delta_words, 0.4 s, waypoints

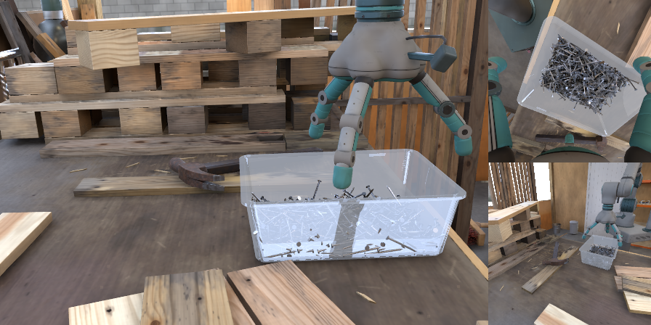R 170 214 647, 0 100 0, -100 0 0, 184, tips 0 -124 167, 108 62 166, -108 62 166. Camera 328, -1 32 95, 100 3 0

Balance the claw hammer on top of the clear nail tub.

R left 51 up 32 away 53 tipnear 1 cw 15t500518511i482490513m518491513
